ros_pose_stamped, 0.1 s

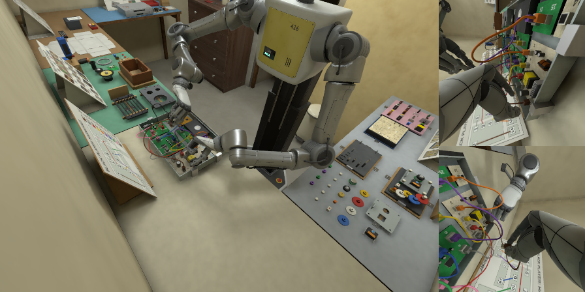R 610 -103 188, 71 3 -71, 0 100 4, 0, tips 17 39 134, 19 61 136, 7 48 67, -11 46 60. L 618 28 75, 75 -7 -65, 4 100 -6, 18, tips 14 -25 135, 16 -70 136, 7 -47 80, -11 -44 71. Base. Camera 896 491 760, -47 -48 -74, -77 63 7
right_pose: {position: {x: 0.6098, y: -0.1026, z: 0.1879}, orientation: {x: 0.007, y: 0.924, z: 0.019, w: 0.382}}
right_gripper: {position: 0.0000}
right_thumb: {thumb_x: 0.0166, thumb_y: 0.0386, thumb_z: 0.1338}
right_index: {index_x: 0.0188, index_y: 0.0608, index_z: 0.1355}
right_middle: {middle_x: 0.0070, middle_y: 0.0485, middle_z: 0.0671}
right_ring: {ring_x: -0.0108, ring_y: 0.0465, ring_z: 0.0597}
left_pose: {position: {x: 0.6180, y: 0.0283, z: 0.0748}, orientation: {x: 0.007, y: 0.909, z: -0.038, w: 0.415}}
left_gripper: {position: 0.0175}
left_thumb: {thumb_x: 0.0143, thumb_y: -0.0250, thumb_z: 0.1346}
left_index: {index_x: 0.0163, index_y: -0.0703, index_z: 0.1359}
left_middle: {middle_x: 0.0068, middle_y: -0.0470, middle_z: 0.0801}
left_ring: {ring_x: -0.0107, ring_y: -0.0436, ring_z: 0.0711}
base: {forward: 0.0000, left: 0.0000, turn_left: 0.000}

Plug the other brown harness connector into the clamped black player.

right_pose: {position: {x: 0.5806, y: -0.0794, z: 0.2055}, orientation: {x: 0.007, y: 0.924, z: 0.019, w: 0.382}}
right_thumb: {thumb_x: 0.0186, thumb_y: 0.0576, thumb_z: 0.1268}
right_index: {index_x: 0.0209, index_y: 0.0427, index_z: 0.1274}
right_middle: {middle_x: 0.0069, middle_y: 0.0484, middle_z: 0.0671}
right_ring: {ring_x: -0.0108, ring_y: 0.0464, ring_z: 0.0597}
left_pose: {position: {x: 0.5926, y: 0.0457, z: 0.1056}, orientation: {x: 0.004, y: 0.917, z: -0.031, w: 0.398}}
left_gripper: {position: 0.0111}
left_thumb: {thumb_x: 0.0154, thumb_y: -0.0313, thumb_z: 0.1346}
left_index: {index_x: 0.0161, index_y: -0.0696, index_z: 0.1359}
left_middle: {middle_x: 0.0062, middle_y: -0.0471, middle_z: 0.0801}
left_ring: {ring_x: -0.0107, ring_y: -0.0436, ring_z: 0.0712}
base: {forward: 0.0000, left: -0.0001, turn_left: 0.000}
